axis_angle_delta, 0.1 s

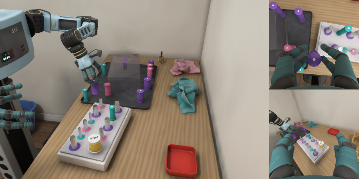R 426 -320 323, 60 76 -26, 74 -65 -17, 112, tips 19 -66 131, 19 66 131, -19 66 131, -19 -66 131. L 450 104 175, 41 7 -91, 17 -99 0, 32, tips 19 24 131, 19 -24 131, -19 -25 131, -19 25 131. Base. Camera 864 -713 682, -23 82 -53, 96 27 -1

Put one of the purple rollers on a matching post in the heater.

right position: 0.0 0.0 0.0
left position: 1.6 -4.1 1.4; rotation: -0.02 -0.01 -1.00 15.5; gripper: 3.2; thumb: 0.0 0.0 0.0; index: 0.0 -0.1 0.0; middle: 0.0 0.7 -0.2; ring: 0.0 -0.7 -0.2
base: 0.0 0.0 0.0
